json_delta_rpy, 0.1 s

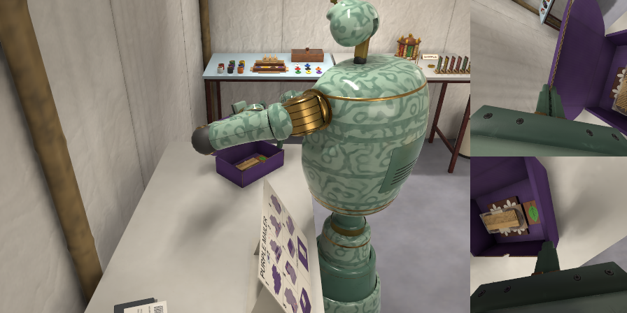R 466 -103 96, -2 27 -96, 7 -96 -27, 0. L 550 93 273, 90 -21 -39, -41 -3 -91, 2. Base. Camera -644 1022 982, 68 -53 -51, -63 -78 -3

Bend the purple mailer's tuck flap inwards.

{"left": {"position": {"x": 0.4, "y": -0.6, "z": -7.4}, "rotation": {"roll": 0.1, "pitch": -7.0, "yaw": 0.2}, "grip": 0.01}}
